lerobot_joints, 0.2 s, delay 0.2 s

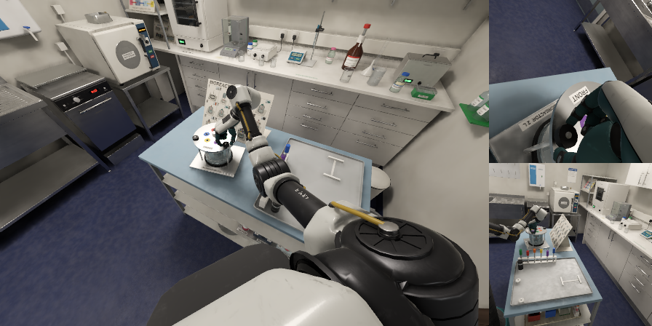R joints 49 7 70 44 -107 -64, 586 -188 181, 0 0 -100, 24 97 0, 17, tips 15 25 124, 15 69 125, 6 43 74, -10 40 66, -21 39 59. Torso joints 449. Base. Head -25 50. Camera 63 -36 688, 58 -27 -77, -42 -91 0
{"j1.pos": 49.3, "j2.pos": 7.4, "j3.pos": 69.6, "j4.pos": 43.5, "j5.pos": -106.7, "j6.pos": -63.7, "grip.pos": 17, "thumb_x.pos": 15.2, "thumb_y.pos": 24.6, "thumb_z.pos": 124.0, "index_x.pos": 14.8, "index_y.pos": 69.1, "index_z.pos": 125.4, "middle_x.pos": 6.4, "middle_y.pos": 43.5, "middle_z.pos": 74.0, "ring_x.pos": -9.6, "ring_y.pos": 40.3, "ring_z.pos": 66.0, "little_x.pos": -21.0, "little_y.pos": 39.3, "little_z.pos": 59.4, "t1.pos": 449.4, "forward.pos": 0.0, "left.pos": 0.0, "turn_left.pos": 0.0, "pan.pos": -25.0, "tilt.pos": 49.9}

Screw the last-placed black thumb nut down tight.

{"j1.pos": 49.3, "j2.pos": 7.4, "j3.pos": 69.7, "j4.pos": 43.5, "j5.pos": -106.7, "j6.pos": -63.7, "grip.pos": 0, "thumb_x.pos": 16.7, "thumb_y.pos": 45.5, "thumb_z.pos": 118.4, "index_x.pos": 17.9, "index_y.pos": 46.3, "index_z.pos": 118.7, "middle_x.pos": 6.4, "middle_y.pos": 43.5, "middle_z.pos": 72.0, "ring_x.pos": -9.6, "ring_y.pos": 40.3, "ring_z.pos": 64.0, "little_x.pos": -21.0, "little_y.pos": 39.3, "little_z.pos": 57.4, "t1.pos": 449.4, "forward.pos": 0.0, "left.pos": 0.0, "turn_left.pos": 0.0, "pan.pos": -24.9, "tilt.pos": 49.9}
